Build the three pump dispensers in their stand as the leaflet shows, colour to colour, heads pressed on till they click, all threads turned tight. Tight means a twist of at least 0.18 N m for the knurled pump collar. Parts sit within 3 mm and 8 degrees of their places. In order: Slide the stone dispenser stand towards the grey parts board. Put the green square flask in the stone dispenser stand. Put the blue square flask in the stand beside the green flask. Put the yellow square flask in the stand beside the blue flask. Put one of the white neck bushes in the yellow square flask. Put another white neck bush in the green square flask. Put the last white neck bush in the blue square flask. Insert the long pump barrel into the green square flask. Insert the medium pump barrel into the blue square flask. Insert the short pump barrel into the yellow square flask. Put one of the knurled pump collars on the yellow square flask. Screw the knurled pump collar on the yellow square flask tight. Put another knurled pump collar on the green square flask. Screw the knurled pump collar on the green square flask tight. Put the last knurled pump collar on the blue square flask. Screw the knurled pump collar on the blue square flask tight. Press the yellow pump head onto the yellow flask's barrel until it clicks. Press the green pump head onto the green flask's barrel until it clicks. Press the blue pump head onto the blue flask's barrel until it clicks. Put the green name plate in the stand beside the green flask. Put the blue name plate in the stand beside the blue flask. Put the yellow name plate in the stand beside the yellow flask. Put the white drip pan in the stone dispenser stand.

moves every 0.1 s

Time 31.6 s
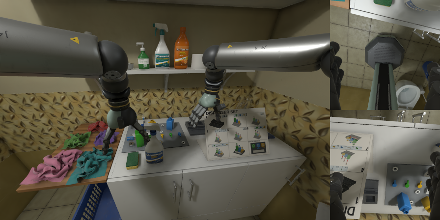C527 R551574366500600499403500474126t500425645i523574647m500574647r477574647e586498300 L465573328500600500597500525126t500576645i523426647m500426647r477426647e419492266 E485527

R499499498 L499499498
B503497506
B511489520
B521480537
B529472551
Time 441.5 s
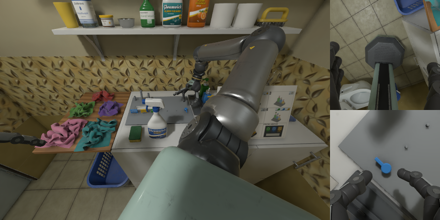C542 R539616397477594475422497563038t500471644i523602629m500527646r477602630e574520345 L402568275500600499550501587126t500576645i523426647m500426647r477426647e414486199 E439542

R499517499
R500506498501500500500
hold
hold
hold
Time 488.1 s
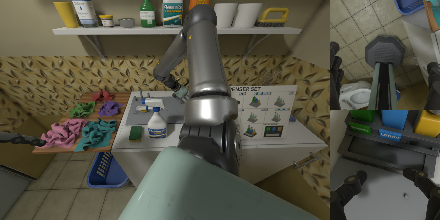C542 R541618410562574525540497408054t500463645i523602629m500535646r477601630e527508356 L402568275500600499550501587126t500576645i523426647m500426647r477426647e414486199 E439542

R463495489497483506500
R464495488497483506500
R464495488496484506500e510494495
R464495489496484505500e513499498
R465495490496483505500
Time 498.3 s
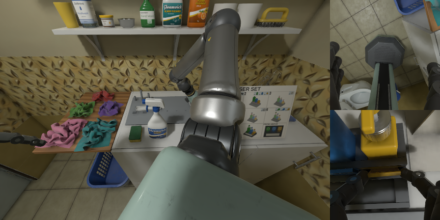C542 R565624397564577505504503400046t500466645i523588640m500530647r477587641e545510355 L402568275500600499550500587126t500576645i523426647m500426647r477426647e414486199 E439542

R501500501497501500500
R501500501497501500500
hold
R500500499499500500500
hold
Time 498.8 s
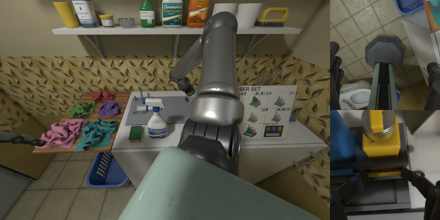C542 R565625397564577501503499400046t500466645i523588640m500530647r477587641e544512356 L402568275500600499550500587126t500576645i523426647m500426647r477426647e414486199 E439542

hold
hold
R498494498
R495491498500500501500
R493490498500500502500
R493492498500500502500
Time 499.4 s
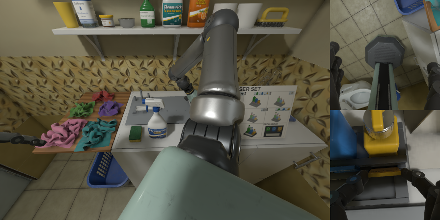C542 R563623397562578501503498400046t500466645i523588640m500530647r477587641e544510355 L402568275500600499550500587126t500576645i523426647m500426647r477426647e414486199 E439542

R495495498
hold
hold
hold
R493496498500504501500
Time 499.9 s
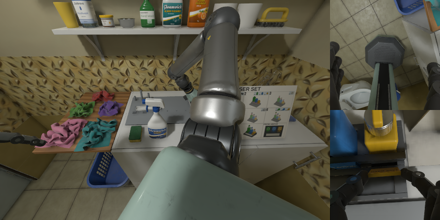C542 R561621397562579500503498400046t500466645i523588640m500530647r477587641e544509355 L402568275500600499550500587126t500576645i523426647m500426647r477426647e414486199 E439542

R483492497501509502500e486498502
R473489497501513503500e477495502
R468486496501516504500e473494501
R465486496500517504500e473495500
R465486496500517504500e479499502
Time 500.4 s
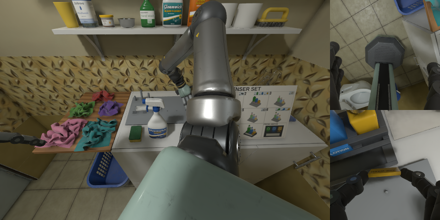C542 R545615395555582486476499403046t500466645i523588640m500530647r477587641e533507355 L402568275500600499550500587126t500576645i523426647m500426647r477426647e414486199 E439542

R465487496501517505500e484502503
R466489495502518505500e482500501
R465491495502518504500e479500501
R463493496502517504500e482503503
R464496495502517504500
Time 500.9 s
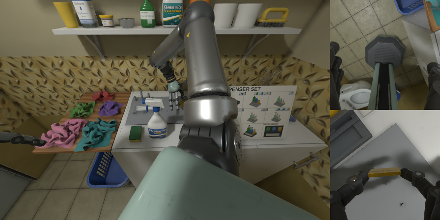C542 R524611393541587473445500417046t500466645i523588640m500530647r477587641e525506355 L402568275500600499550500587126t500576645i523426647m500426647r477426647e414486199 E439542

R464497495502518504500
R464498495503517503500e488504502
R464499495503517503500e488502501
R463498495503517504500
R464499494503517504500
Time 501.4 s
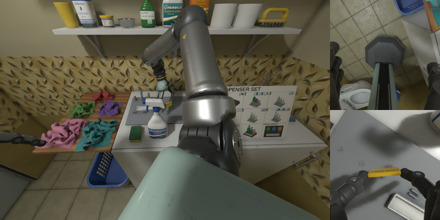C542 R503611391526591466421500439046t500466645i523588640m500530647r477587641e521508356 L403568275500600499550500587126t500576645i523426647m500426647r477426647e414486199 E439542

R464501494503518503500
R464503495503518503500
R464504495503517503500
R464505495504517502500
R464506494504518502500
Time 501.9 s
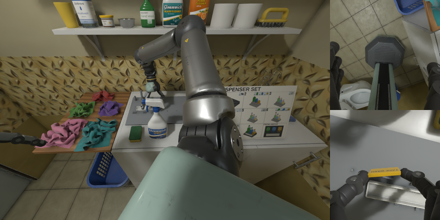C542 R483614389511593466405500468046t500466645i523588640m500530647r477587641e521514359 L403568275500600499550500587126t500576645i523426647m500426647r477426647e414486199 E439542

R464507494504518502500
R465508494504517502500
R466509495504516502500
R476512496503512502500
R487514497502507501500
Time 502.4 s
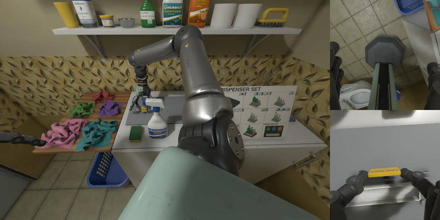C542 R467620387501595470400499494046t500466645i523588640m500530647r477587641e521520362 L403568275500600499550500587126t500576645i523426647m500426647r477426647e414486199 E439542

R495510498
hold
hold
hold
hold
hold
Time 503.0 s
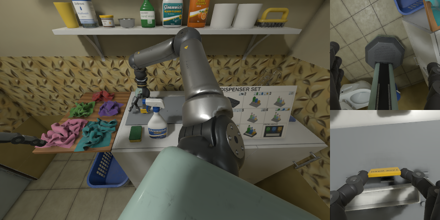C542 R465622387500596471400499496046t500466645i523588640m500530647r477587641e521522363 L403568275500600499550500587126t500576645i523426647m500426647r477426647e414486199 E439542

R501501498
R501503498501500501500
R500505498
R500504498
R500504499
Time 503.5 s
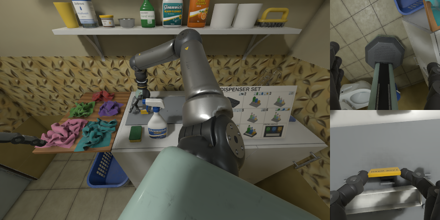C542 R465625387499596472400498496046t500466645i523588640m500530647r477587641e521523363 L403568275500600499550500587126t500576645i523426647m500426647r477426647e414486199 E439542

R500504499
R501504499
R501503498
R501501498
R500501499
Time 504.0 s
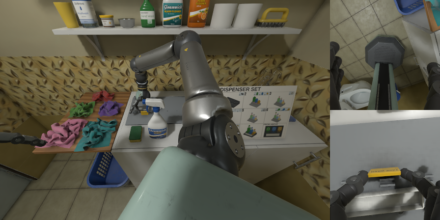C542 R465627387499596472400498496046t500466645i523588640m500530647r477587641e521524364 L403568275500600499550500587126t500576645i523426647m500426647r477426647e414486199 E439542

R500501499
R500501498
R501501498
hold
R500498499
R500498499
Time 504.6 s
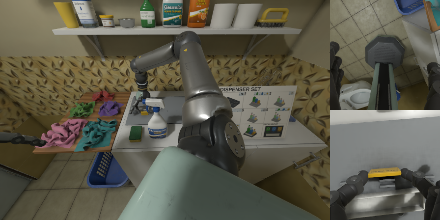C542 R465628387499596472400498496046t500467645i523588640m500530647r477587641e521525364 L403568275500600499550500587126t500576645i523426647m500426647r477426647e414486199 E439542

hold
R501499498
hold
hold
Rt500503500m500495499
Rt500501500m500499500
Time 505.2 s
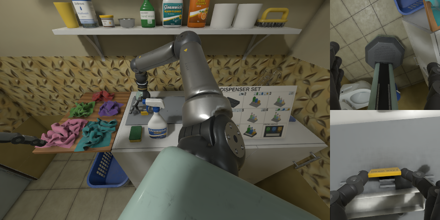C542 R465628387499596472400498496047t500466645i523588640m500531647r477587641e521524364 L403568275500600499550500587126t500576645i523426647m500426647r477426647e414486199 E439542

Rt500499500m500501500
hold
Rt500499500m500501500
Rt500498500m500501500
Rt500496500m500503500
Rt500497500
Ri500506496r500506496
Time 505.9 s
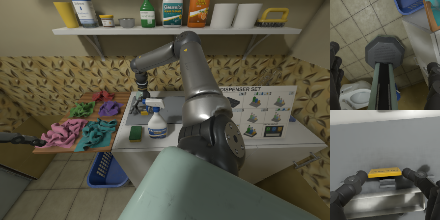C542 R465628387499596472400498496054t500463645i523588640m500534647r477587640e521525364 L403568275500600499550500587126t500576645i523426647m500426647r477426647e414486199 E439542

Ri500510493r500511493
Ri500511492r500512492
Ri500509493r500509493
Rr500505496
Ri500503497r500503497
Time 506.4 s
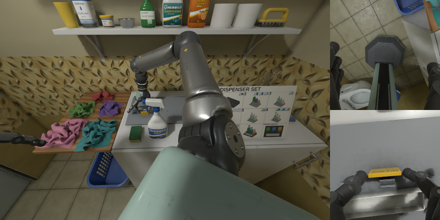C542 R465628387499596472400498496055t500463645i523601631m500535647r477600632e521525364 L403568275500600499550500587126t500576645i523426647m500426647r477426647e414486199 E439542

Rr500504497
R500496499t500499500i500502498m500502500
R500486499i500504496
R501474498i500504496r500501499
R501463497502500500500t500499500
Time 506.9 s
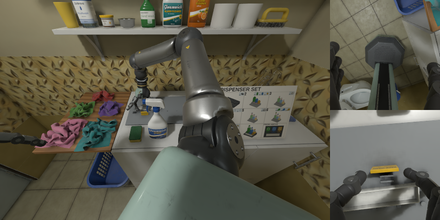C542 R465621387499596472400498496057t500462645i523600631m500536647r477603629e522522363 L403568275500600499550500587126t500576645i523426647m500426647r477426647e414486199 E439542

R500464497503500500500i500502498
R500488498
R500510499
R500511500
R500503499
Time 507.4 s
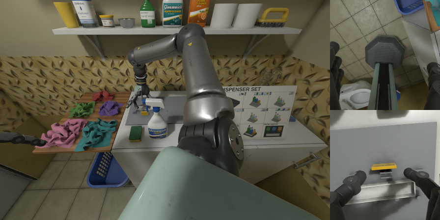C542 R465618387499597474400498496057t500462645i523599632m500536647r477603629e523519361 L403568275500600499550501587126t500576645i523426647m500426647r477426647e414486199 E439542

hold
hold
R501498498
R501499499
R501504499
